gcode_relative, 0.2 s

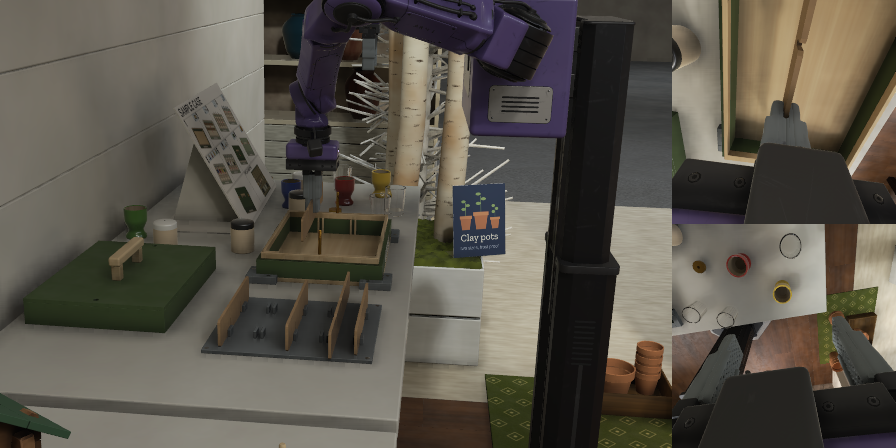R 341 -422 321, 0 0 -100, 0 -100 0, 94. L 413 100 103, 0 -3 -100, -100 2 0, 3. Base. Camera 222 1701 533, 9 -96 -28, -100 -10 2

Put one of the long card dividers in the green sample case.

T2 G91 G1 X-0.6 Y-6.1 Z-10.5 A0.0 B0.0 C0.0 S0.0
